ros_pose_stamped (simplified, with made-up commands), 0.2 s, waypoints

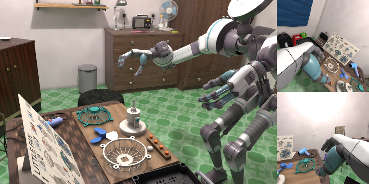R 698 -266 926, 64 34 -69, 74 -49 45, 76, tips 22 8 154, 34 103 155, 9 106 154. L 673 297 1014, 48 -65 -59, -70 -69 19, 76, tips 22 -8 154, 34 -103 155, 9 -106 154. Base. Camera 1246 836 1338, -45 -80 -40, -88 47 5
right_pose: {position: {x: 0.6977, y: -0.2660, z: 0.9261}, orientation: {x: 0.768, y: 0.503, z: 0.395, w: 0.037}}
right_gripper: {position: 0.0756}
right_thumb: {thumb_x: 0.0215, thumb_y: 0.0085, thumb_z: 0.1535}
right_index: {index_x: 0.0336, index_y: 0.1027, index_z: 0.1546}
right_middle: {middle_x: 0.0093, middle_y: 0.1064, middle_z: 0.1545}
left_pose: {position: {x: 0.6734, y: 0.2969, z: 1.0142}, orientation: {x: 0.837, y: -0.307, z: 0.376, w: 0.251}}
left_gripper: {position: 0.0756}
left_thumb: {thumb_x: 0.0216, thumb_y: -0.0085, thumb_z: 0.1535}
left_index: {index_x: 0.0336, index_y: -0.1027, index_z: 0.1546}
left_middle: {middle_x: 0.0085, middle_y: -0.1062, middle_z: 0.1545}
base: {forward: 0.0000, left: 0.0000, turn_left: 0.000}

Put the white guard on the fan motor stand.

right_pose: {position: {x: 0.7117, y: -0.2305, z: 0.8950}, orientation: {x: 0.753, y: 0.577, z: 0.313, w: 0.049}}
right_gripper: {position: 0.0616}
right_thumb: {thumb_x: 0.0215, thumb_y: 0.0185, thumb_z: 0.1535}
right_index: {index_x: 0.0336, index_y: 0.0977, index_z: 0.1546}
right_middle: {middle_x: 0.0093, middle_y: 0.1014, middle_z: 0.1545}
left_pose: {position: {x: 0.6952, y: 0.2825, z: 0.9867}, orientation: {x: 0.839, y: -0.364, z: 0.356, w: 0.194}}
left_gripper: {position: 0.0567}
left_thumb: {thumb_x: 0.0215, thumb_y: -0.0185, thumb_z: 0.1535}
left_index: {index_x: 0.0336, index_y: -0.0917, index_z: 0.1546}
left_middle: {middle_x: 0.0095, middle_y: -0.0952, middle_z: 0.1545}
